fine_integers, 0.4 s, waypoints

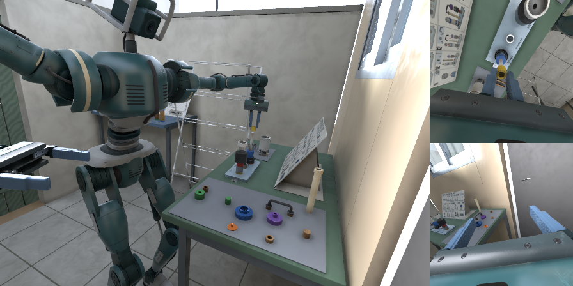R 320 -362 264, 82 57 -4, 57 -82 0, 110. L 326 462 217, 1 -1 -100, -92 -39 -1, 21. Base. Camera 759 -516 458, -53 79 -31, 82 57 7
32029,-36169,26394,-19135,-6007,-18432,11000,32564,46217,21674,26133,-17411,183,2074,0,0,0

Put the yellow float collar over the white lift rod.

32030,-36170,26397,-19135,-6008,-18433,11000,31936,47211,21293,26142,-17399,183,175,3,-1,-1
